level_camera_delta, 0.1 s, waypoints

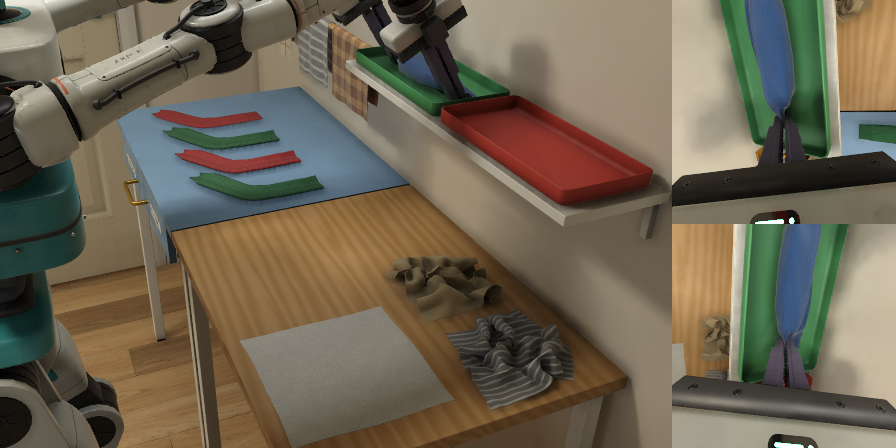R 201 442 1224, 44 86 25, 79 -51 34, 4. L 119 442 1422, 49 86 15, -79 51 -33, 5. Base. Camera 1554, 0 50 87, 100 0 0

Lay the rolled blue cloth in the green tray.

R502501500500500500499 L501501500500500499497 B500500500
